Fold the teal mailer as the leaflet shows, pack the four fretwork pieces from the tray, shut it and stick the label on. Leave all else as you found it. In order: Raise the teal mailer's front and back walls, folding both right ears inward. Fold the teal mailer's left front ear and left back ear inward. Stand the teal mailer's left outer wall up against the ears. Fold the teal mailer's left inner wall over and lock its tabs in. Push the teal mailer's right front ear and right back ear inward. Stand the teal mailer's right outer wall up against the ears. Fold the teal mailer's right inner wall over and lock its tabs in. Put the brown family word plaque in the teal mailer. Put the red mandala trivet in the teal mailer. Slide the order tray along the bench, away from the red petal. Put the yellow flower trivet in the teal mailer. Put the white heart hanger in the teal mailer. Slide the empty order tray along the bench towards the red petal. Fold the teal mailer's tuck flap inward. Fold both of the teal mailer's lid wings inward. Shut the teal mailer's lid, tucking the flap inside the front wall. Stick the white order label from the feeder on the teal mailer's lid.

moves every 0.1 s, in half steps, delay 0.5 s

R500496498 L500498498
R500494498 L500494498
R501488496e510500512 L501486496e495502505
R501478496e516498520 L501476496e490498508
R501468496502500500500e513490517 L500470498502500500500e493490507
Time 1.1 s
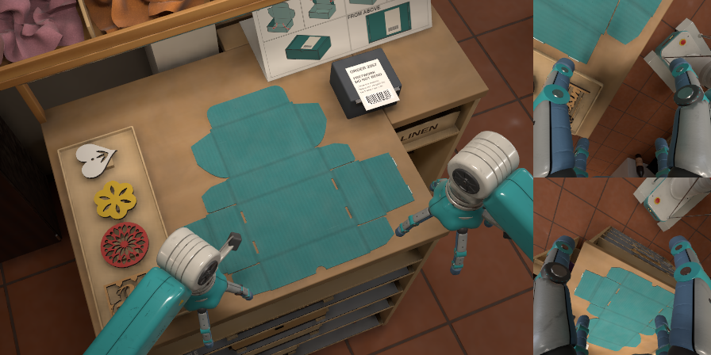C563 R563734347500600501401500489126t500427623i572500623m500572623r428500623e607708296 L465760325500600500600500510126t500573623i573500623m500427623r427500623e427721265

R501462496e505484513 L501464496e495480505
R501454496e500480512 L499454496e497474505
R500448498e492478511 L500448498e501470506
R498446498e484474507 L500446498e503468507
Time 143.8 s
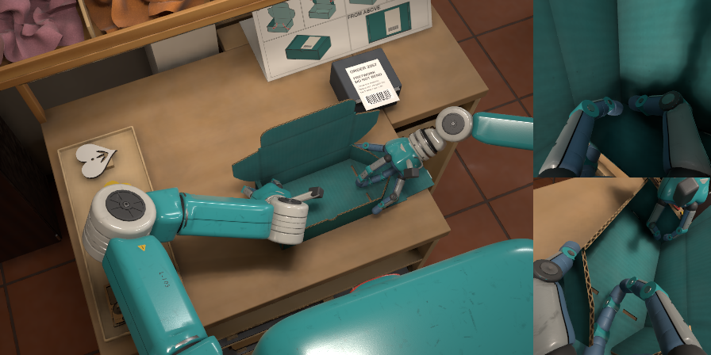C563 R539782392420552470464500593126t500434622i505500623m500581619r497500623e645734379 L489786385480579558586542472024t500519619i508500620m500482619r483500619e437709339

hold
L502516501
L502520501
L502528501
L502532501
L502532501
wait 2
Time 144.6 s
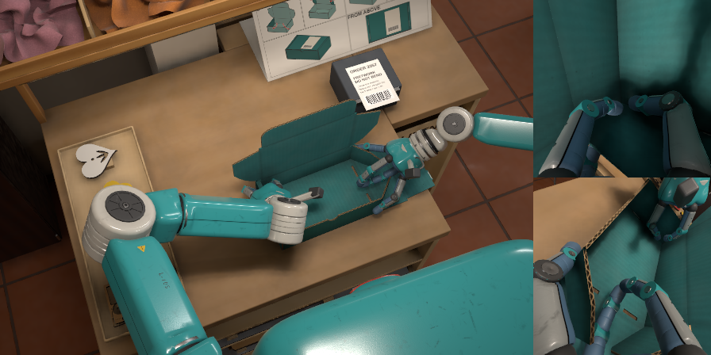C563 R539782392420552470464500593126t500435623i505500623m500581619r497500623e645734379 L489786385481579558586542471024t500519619i508500620m500482619r483500619e437709339

hold
hold
hold
hold
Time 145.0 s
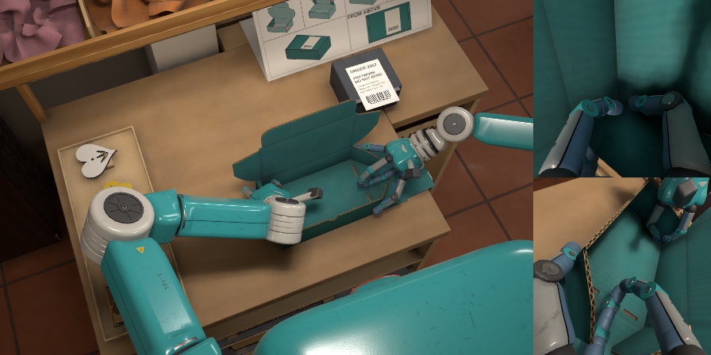C563 R539782392420552470464500593126t500435623i505500623m500581619r497500623e645734379 L489787385482580557586541470023t500519619i508500620m500482619r483500619e437709339

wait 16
L503518499t500501501i490500495m500504499
L501510496506492506500t500503502i499500498m500500501r499500501
L501502496506490506500t500507503i512500502m500493503r492500503
L502492494506490506500t500508503i519500502m500490503r488500504
L502484494t500509503i519500502m500490503
L501480496505494504500t500509503i517500502
L500484500505494504500i514500502m500497501
L501490498499496502500i512500501
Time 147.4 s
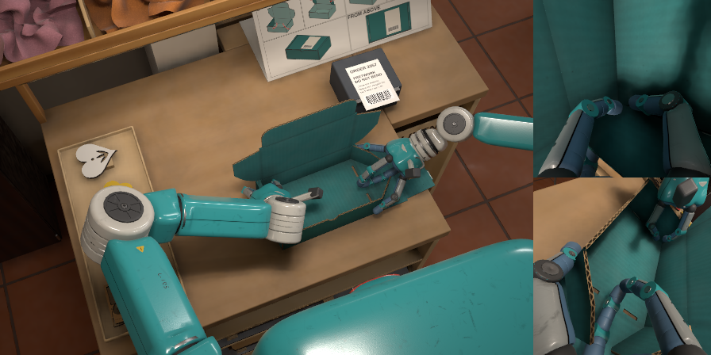C563 R539782392420552469464500593126t500435623i505500623m500581619r497500623e645734379 L489787384481580557586541471025t500520620i510500621m500482620r483500619e437709339

L505482493485498495500
L506470487470498488500
L507462486463500485500t500499499i506500501
L506462483462500482500i503500501
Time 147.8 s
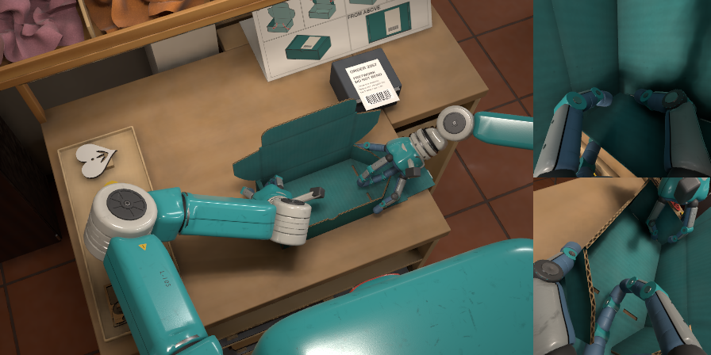C563 R539782392420552469464500593126t500435623i505500623m500581619r497500623e645734379 L489784384477579557586544475045t500530624i526500622m500472623r472500623e438709340

L500464477461500478500t500495498i498500499m500505498r504500499
L493464472461502472500t500491498i490500498m500510497r509500498
L492466470462504468500t500488496i484500495m500514495r514500495
L491470471466502471500t500491497i486500496
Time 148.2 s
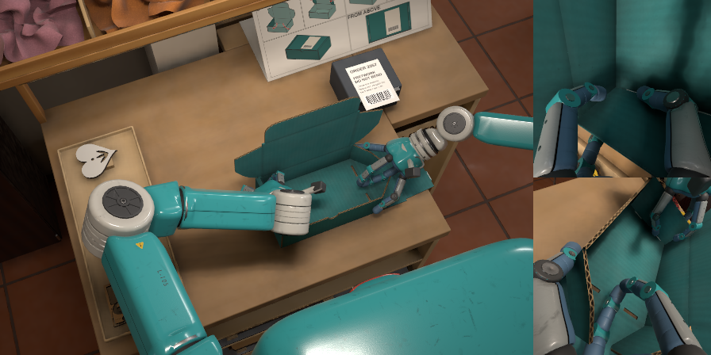C563 R539782392420552469464500593126t500435623i505500623m500581619r497500623e645734379 L490780382481587545589535470047t500532624i534500623m500471623r472500623e436703339

L496480482479502482500t500506502i502500502m500492503r492500502
L500492494492500493500m500488504r488500504
hold
L501498498
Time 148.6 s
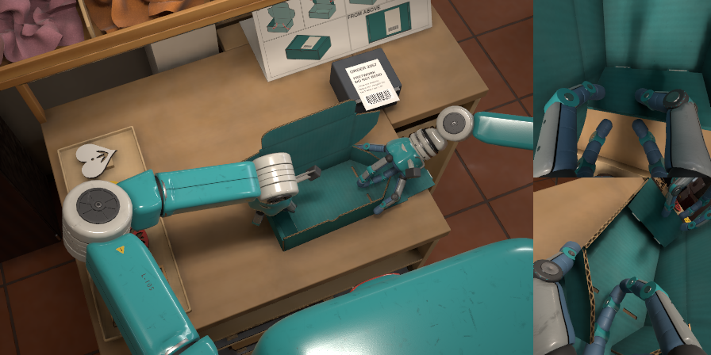C563 R539782392421552469463500593126t500434622i505500623m500580619r497500623e645734379 L490773376498598518592509463034t500525622i530500622m500478621r477500622e428699334

hold
hold
hold
L499498497
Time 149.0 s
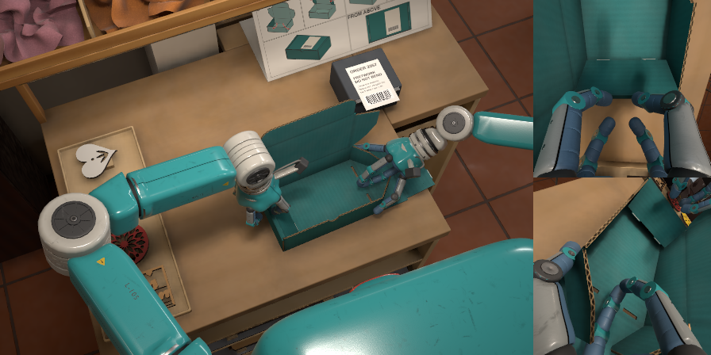C563 R539782392421552469463500593126t500434622i505500623m500580619r497500623e645734379 L489770373509599505592494462039t500527623i527500623m500475622r475500622e426699331

hold
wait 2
L506500500504500506500t500508500i508500500m500491500r491500500
L511502504507500509500t500510500i510500500m500489500r489500500
L514502507509500511500m500491500r491500500
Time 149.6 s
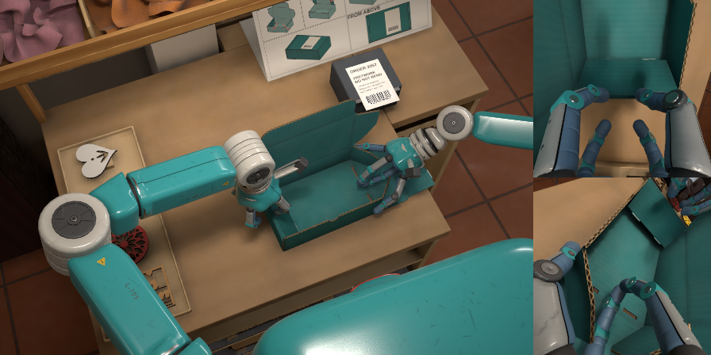C563 R539782392421552469463500593126t500434622i505500623m500580619r497500623e645734379 L489770373509600505592494462044t500529623i529500623m500472623r472500623e426699331

L512504508509498511500
L513504506507498511500
Rm500477508 L513502506507500511500
L514502507509500511500
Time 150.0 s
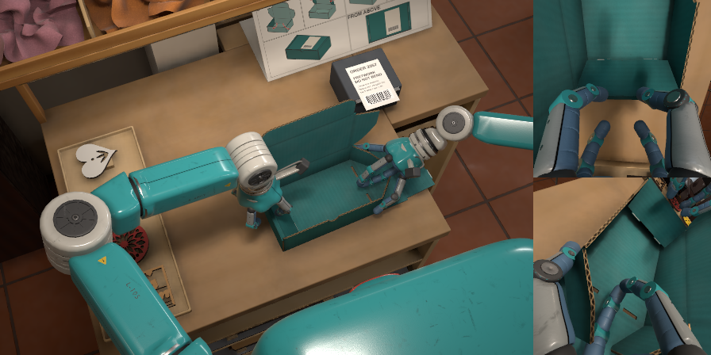C563 R539782392421552469463500593126t500434622i505500623m500580619r497500623e645734379 L490770373505600508592498462056t500535623i534500623m500466623r466500623e427699333

L513506506511498510500
L506512508519500511500
L499518510527500514500
L494520511531500513500
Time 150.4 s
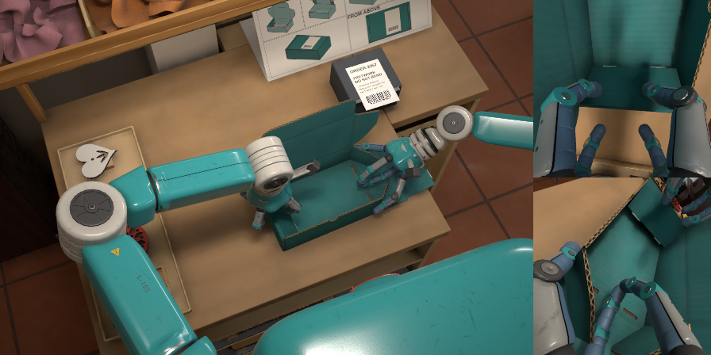C563 R539782392421552469463500593126t500434622i505500623m500580619r497500623e645734379 L493772375497599513592508462064t500539623i538500623m500461623r461500623e432698336

L494522511531500513500
L495526509531500513500
L495526509528500512500
L497516503517500506500
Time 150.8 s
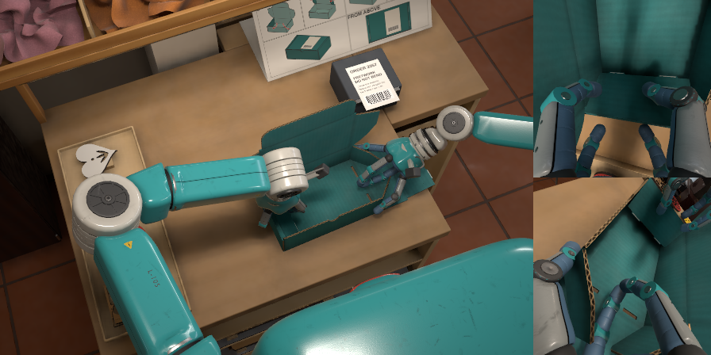C563 R539782392421552469463500593126t500434622i505500623m500580619r497500623e645734379 L494775378488596527591521465064t500539623i539500623m500461623r461500623e436699339

L498504499508500503500
hold
hold
L498498499t500496500i496500500m500504500r504500500
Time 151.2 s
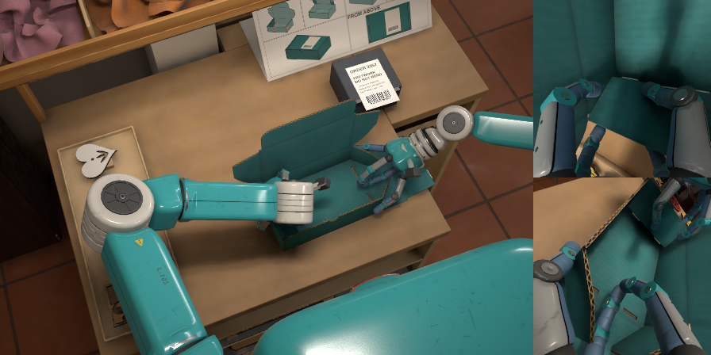C563 R539782392421552469463500593126t500434622i505500623m500580619r497500623e645734379 L492780381480586547589537472064t500539623i538500623m500461623r461500623e439704341

L497498501504500501500t500495500i495500500m500505500r505500500
L496498501505500504500t500495500i495500500r505500500e504498501
L496500501503500503500t500494500i495500500m500505500r505500500e504498501
L496498501504500501500t500494500i495500500m500505500r505500500e502500501
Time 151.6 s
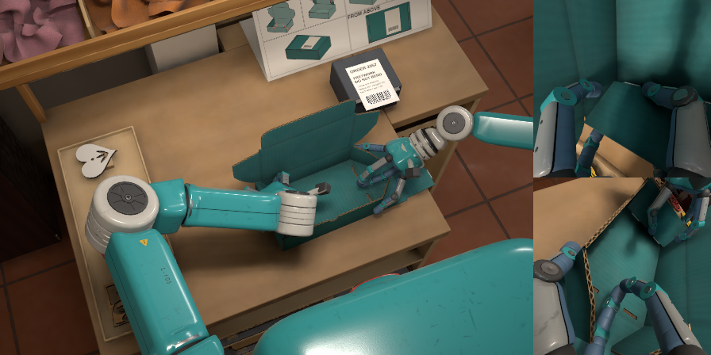C563 R539782392420552469464500593126t500434622i505500623m500580619r497500623e645734379 L492781381479584550588538473064t500539623i538500623m500461623r461500623e439705341

L496500499506500502500t500494500i495500500m500505500r505500500e500504500
L496498501t500494499i495500500m500505500r505500500
L496498501504500501500t500493499i495500500m500505500r505500500
L496498501506500502500i495500500m500505500r505500500
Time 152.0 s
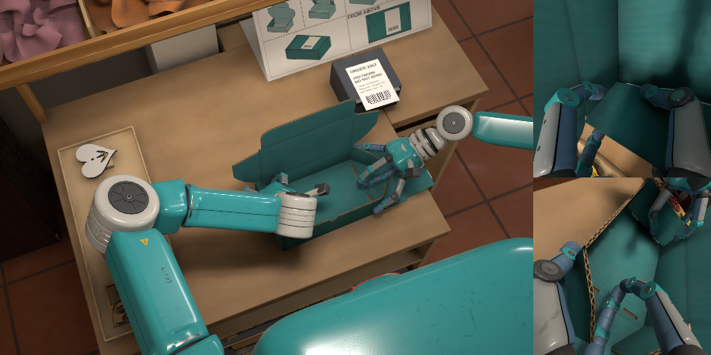C563 R539782392420552469463500593126t500434622i505500623m500580619r497500623e645734379 L491781382478582552588540474055t500534624i533500623m500466623r466500623e440704341

Lt500499500i495500500m500505500r505500500
L498498499504500501500t500501500i495500500m500505500r505500500
Rt500513503m500478508 L496498501505500504500i495500500m500505500r505500500
L496498501505500504500i495500500m500505500r505500500
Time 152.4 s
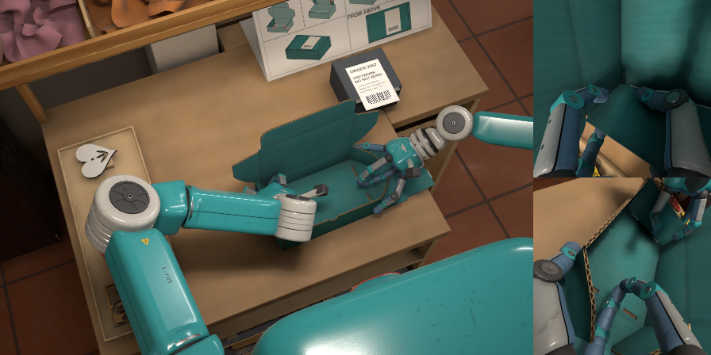C563 R539782392420552469464500593126t500434622i505500623m500580619r497500623e645734379 L491782382477580555587542475043t500529623i527500623m500472623r472500623e440705341

L496498501i495500500m500505500r505500500
L496500499504500501500i495500500m500505500r505500500
L496500499506500502500i500500499m500505500r505500500
Lm500505500r505500500
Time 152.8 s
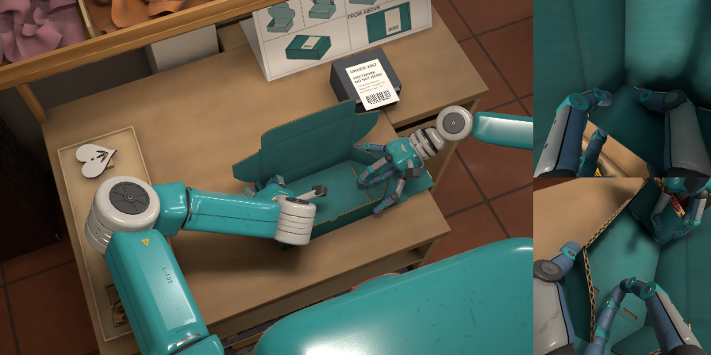C563 R539782392420552469464500593126t500434622i505500623m500580619r497500623e645734379 L490782382476578557587544477038t500529623i522500623m500478623r478500623e440705341

L498498499m500506500r506500500
Lt500495498i492500497m500506497r506500497
Lt500486494i479500490m500517489r517500489
Lt500481492i473500485m500523484r523500484
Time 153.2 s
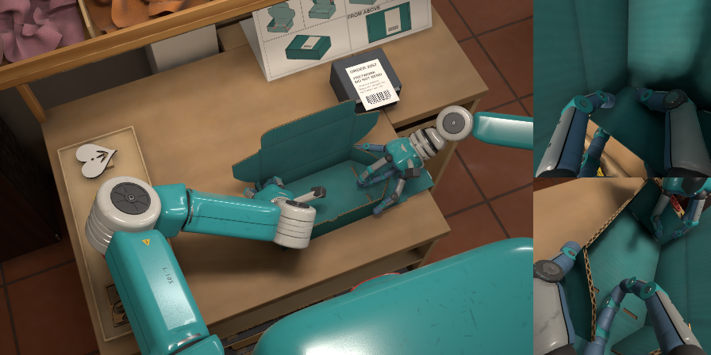C563 R539782392420552469463500593126t500434623i505500623m500580619r497500623e645734379 L489782383475576560586546478032t500529623i520500623m500483623r484500623e440706341

Lm500522485r522500485
Lt500491496i475500484m500522484r523500484
L503498499i474500482m500524482r524500482
L503504499t500493496i476500484m500522484r522500484
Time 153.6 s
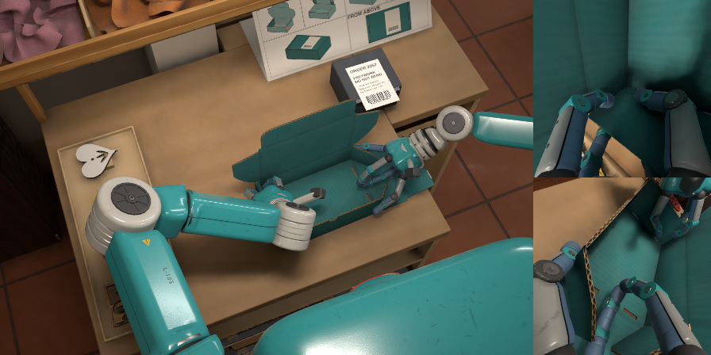C563 R539782392421552469463500593126t500434623i505500623m500580619r497500623e645734379 L489782383474576560586546478022t500523621i517500622m500488622r488500622e440706341

L501508498t500495498i477500486m500521486r521500486
L501512498i478500487m500519487r519500487
L502516501t500496498i479500488m500519488r518500488
L502522501i480499488m500518488r517499489
L502526501i480500489m500517489
